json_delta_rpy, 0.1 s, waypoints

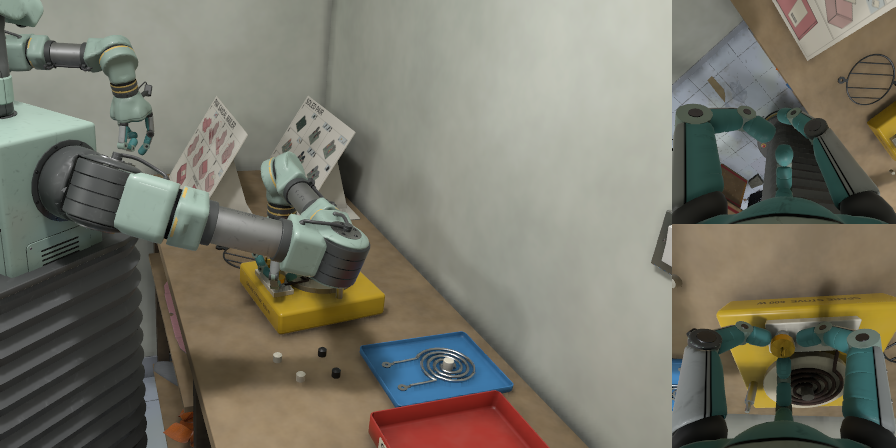R 441 -266 80, 0 0 -100, 91 41 0, 31, tips 0 -24 132, 20 12 132, -21 12 133. L 536 216 239, 26 0 -97, 68 -71 18, 10, tips 0 -1 147, 16 -9 108, -17 -9 108. Base. Camera -585 -945 756, 81 44 -40, 50 -86 8

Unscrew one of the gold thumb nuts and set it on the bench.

{"right": {"position": {"x": -0.2, "y": -0.3, "z": 0.6}, "rotation": {"roll": 0.0, "pitch": 0.1, "yaw": 2.3}, "grip": 0.16, "thumb": {"thumb_x": 0.0, "thumb_y": 5.0, "thumb_z": 0.0}, "index": {"index_x": -4.0, "index_y": -3.0, "index_z": 0.0}, "middle": {"middle_x": 5.0, "middle_y": -2.0, "middle_z": 0.0}}, "left": {"position": {"x": -0.3, "y": -0.2, "z": 0.2}, "thumb": {"thumb_x": 0.0, "thumb_y": -0.1, "thumb_z": -0.2}, "index": {"index_x": -0.3, "index_y": 0.3, "index_z": 0.8}, "middle": {"middle_x": -0.1, "middle_y": 0.0, "middle_z": -0.1}}, "base": {"forward": -0.2, "left": -0.1, "turn_left": 0.0}}
